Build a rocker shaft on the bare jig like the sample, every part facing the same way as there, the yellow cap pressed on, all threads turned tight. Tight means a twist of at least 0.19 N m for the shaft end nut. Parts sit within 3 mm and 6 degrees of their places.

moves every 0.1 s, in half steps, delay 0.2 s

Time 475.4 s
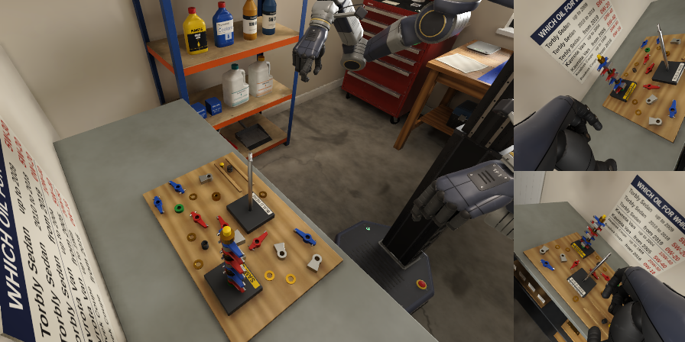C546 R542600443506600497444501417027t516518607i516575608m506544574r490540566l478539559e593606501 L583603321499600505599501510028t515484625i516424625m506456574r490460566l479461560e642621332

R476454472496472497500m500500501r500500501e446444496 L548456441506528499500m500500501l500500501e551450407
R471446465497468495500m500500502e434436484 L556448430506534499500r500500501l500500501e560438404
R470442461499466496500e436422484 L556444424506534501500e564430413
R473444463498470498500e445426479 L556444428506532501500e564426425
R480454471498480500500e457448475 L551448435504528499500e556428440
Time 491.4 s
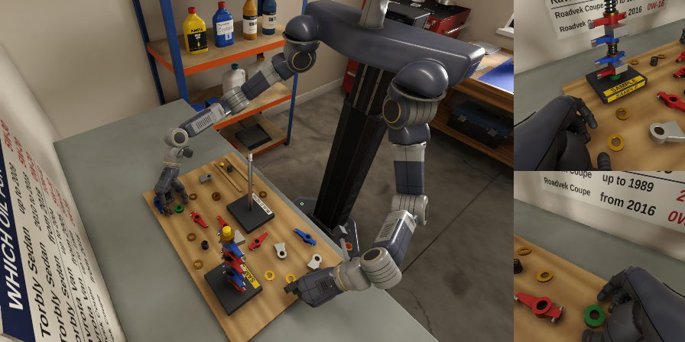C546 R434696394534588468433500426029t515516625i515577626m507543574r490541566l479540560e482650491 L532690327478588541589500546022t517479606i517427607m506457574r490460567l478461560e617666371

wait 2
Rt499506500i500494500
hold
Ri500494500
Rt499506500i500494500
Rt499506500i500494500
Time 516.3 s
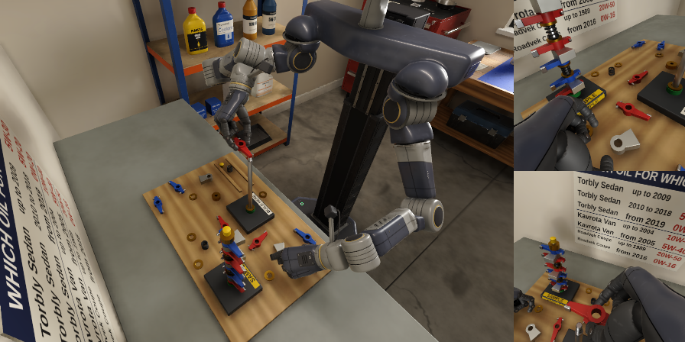C546 R490621391529588462420500440012t515527624i515563625m507545562r489543556l478542551e466617487 L525684343490588546598500521041t518490619i514411622m506457574r490460566l479461560e619660363

Lt498512499i501493499
hold
hold
R517500497 L500500503t500492501i500504501
R530504493 L499504504t500483502i500512502
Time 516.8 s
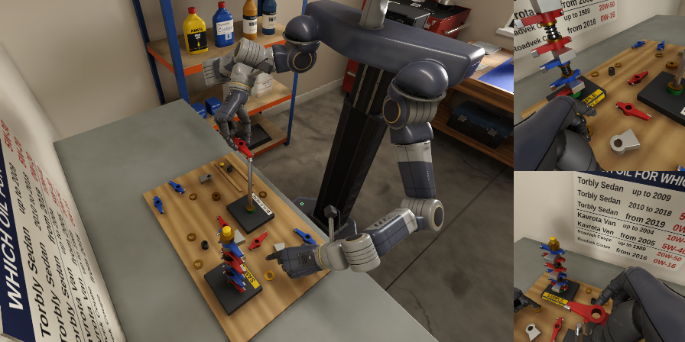C546 R490621391529588462420500440012t515527624i515563625m507545562r489543556l478542551e466617487 L525684343490588546598500521071t515512623i515394624m506457574r490460566l479461560e619660363

R532506491 L500506507t500485501i500511501
R525506493 L500504507t500488500i500513500
R516508499 L498504506t500490500i500512500
R506510502e500500503 L498504506t500487500i500513500
R500516503 L498504506t500494500i500512500
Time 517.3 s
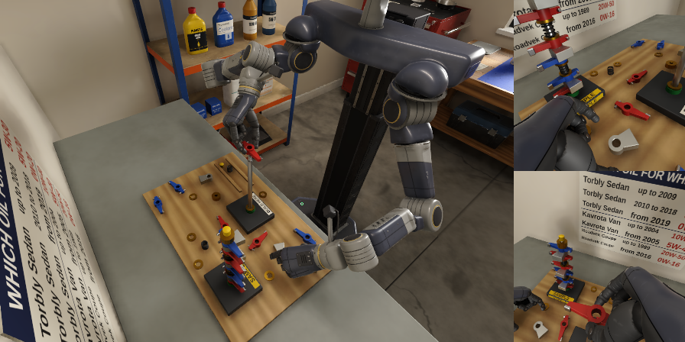C546 R496623389529588462420500440012t515527624i515563625m507545562r489543556l478542551e466617483 L525685344490588546598500521045t515493625i515410625m506457574r490460566l479461560e619661363

R500522503 L499504504t500497500i500505500
R500526503 L499504504500498500500t500498500i500504500
R500530503 L498504506
R500540503 L498504506t500497500
R500552503 L498504506t500496499i500505499l500500499
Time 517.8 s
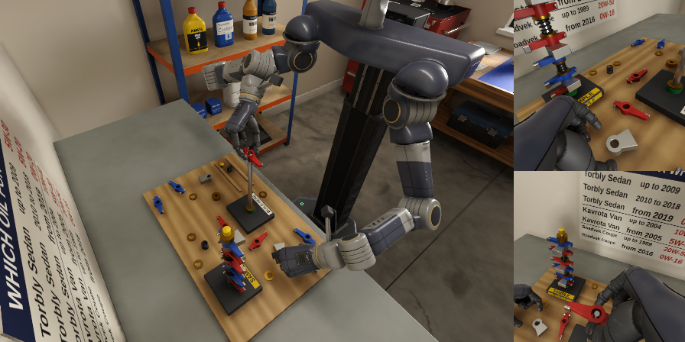C546 R496630389529588462420500440012t515527624i515563625m507545562r489543556l478542551e467621485 L524687345490588546598500521029t515484625i515424625m506457574r490460566l479461560e618662365

R500568503500498500500e512540524 L498504506t500499500i500501500l500501500
R502580501e516544529 L498504506
R500588503500496500500e523554532 L498504506
R502594504e528556533 L498506506
R500598503499498502500e529552531 L499506504
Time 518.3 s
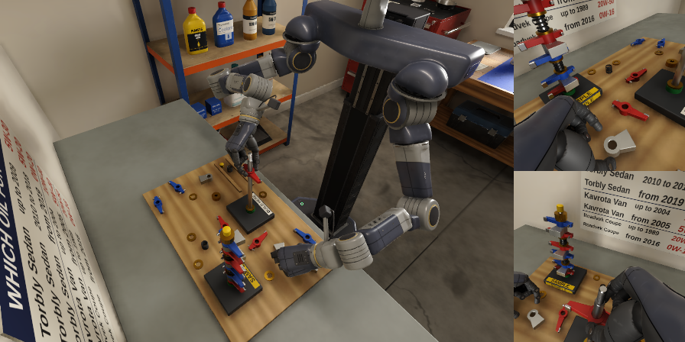C546 R496647389529588463421500438012t515527624i515563625m507545562r489543556l478542551e469630490 L523688346490588546598500521026t515482625i516425625m506457574r490460566l478461560e618663365

R500596503499498502500e530548530 L499504504
R500590503500498500500t502511498r500501500e531544525 L498504506
R502582501500498500500e529536521 L498506509
R502572501500498500500e525528516 L499518512
R500558503500498500500e519522511 L499528514
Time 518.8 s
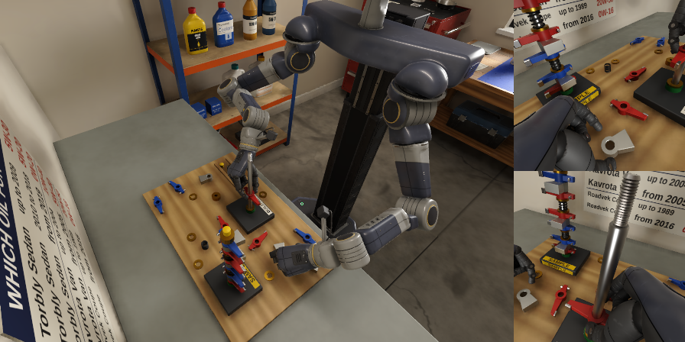C546 R497675389530588464423500436012t516527624i515563625m507545562r490543556l478542551e479646499 L522690347490588546598500521026t515482625i516425625m506457574r490460566l478461560e618663366

R500542503e514516508 L499526512
R500528503e509510504 L500518507
R502514501
hold
L502498501
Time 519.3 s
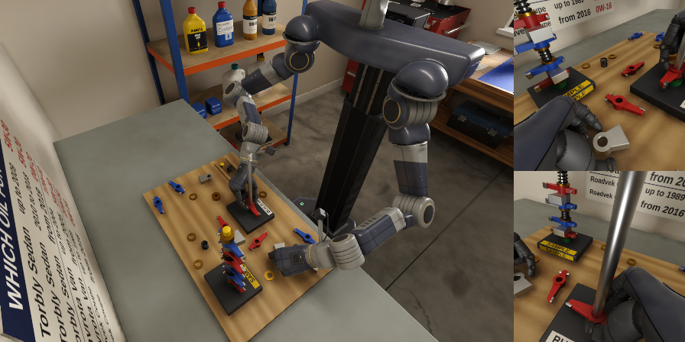C546 R497686389531588464424500435012t516527624i515563625m507545562r490543556l478542551e482650502 L522696349490588546598500521026t515482625i516425625m506457574r490460566l478461560e618665369

Rt500510497
hold
hold
R502496501
R502494501500498500500
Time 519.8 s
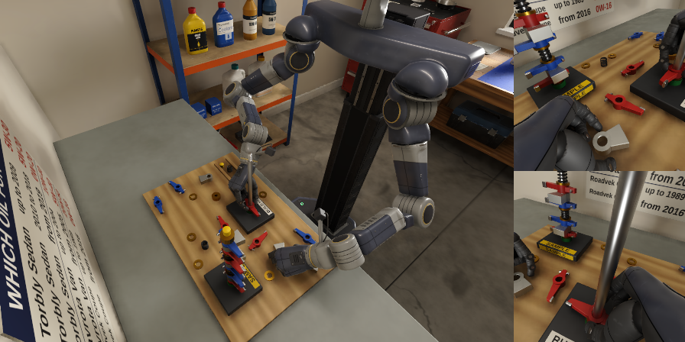C546 R496686389530588464424500435012t516527624i515563625m507545562r490543556l478542551e483650502 L522696349490588546598500521026t515482625i516425625m506457574r490460566l478461560e618665370

R502496501500488500500
R499498502500480500500
R499500502500484500500
hold
R500500503
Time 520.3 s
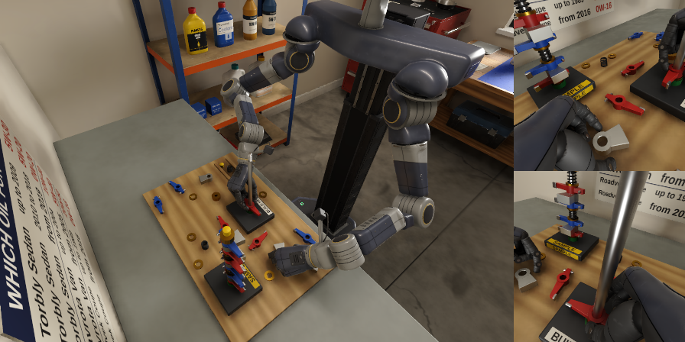C546 R496686389534588467430500428012t516527624i515563625m507545562r490543556l478542551e480647502 L522696349490588546598500521026t515482625i516425625m506457574r490460566l478461560e618665370

hold
hold
Rt500508498i501493498 Lt500495500i500504500
Rt500503499i500498499
Rt500499500i500501500 Lt500495500i500505500
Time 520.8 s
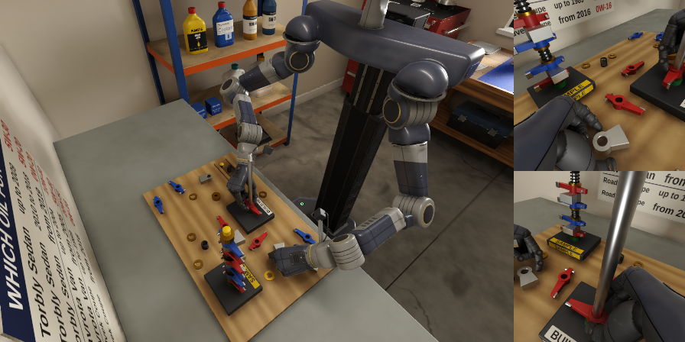C546 R496686389534588468431500428012t516527624i515563625m507545562r490543556l478542551e479646502 L522696349490588546598500521026t515482625i516425625m506457574r490460566l478461560e618665370

Rt500498500i500502500 Lt500495500i500505500
Rt500497500i500503500 Lt500495500i500505500
R502500501t500496500i500504500 Lt499495500i499505500
Rt500494500i500507500m500499505r500498503l501498502 Lt500495500i500505500
Rt500496500i500506500m500498507r500499503l500499503 Lt500496499i500504499
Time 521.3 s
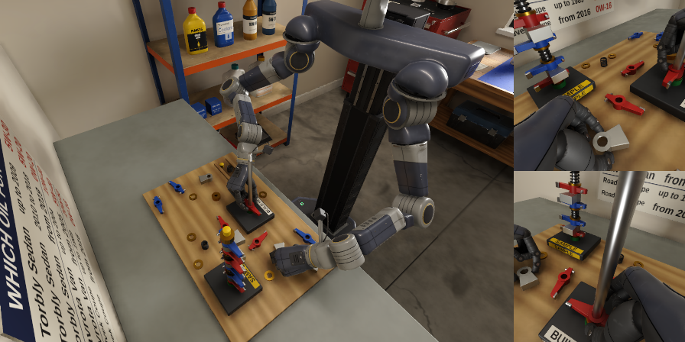C546 R496686389534588468431500428018t515524624i515567625m507545562r490543556l478542551e480646502 L522696349490588546598500521014t515474625i515433626m506457574r490460566l478461560e618665370

Ri500505500m499499508r500498506l501498506 Lt501490497i501509497m500500498r500500498l501499498
Rm499500506r500499504 Lt501485495i502514495m500500497r500500497
Rm500500505l500500502 Lt501484495i502515495m500500497r500500497l501499497
Rm500500503r500500502l500500502 Lt501484496i502516496m500500497r500500497
Rr500500502 Lm500500497r500500497l500500498
